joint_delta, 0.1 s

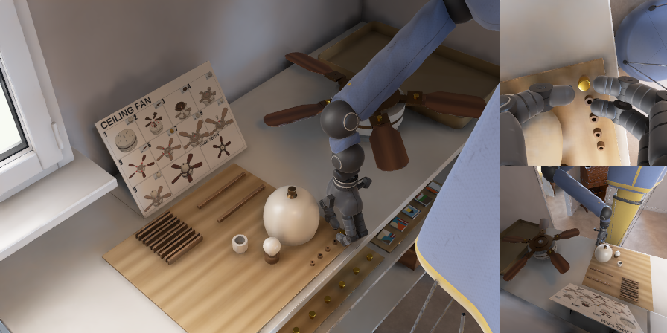R joints 74 18 -116 111 -66 -25 4, 511 6 830, 0 0 -100, -100 6 0, 19, tips 0 -22 159, 15 20 160, -15 20 160. Torso joints 915. Base. Camera -250 747 1996, 64 -39 -66, -55 -84 -3

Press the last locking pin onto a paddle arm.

R495500498493505496493499t500500500i500500500m500500500 B500500500
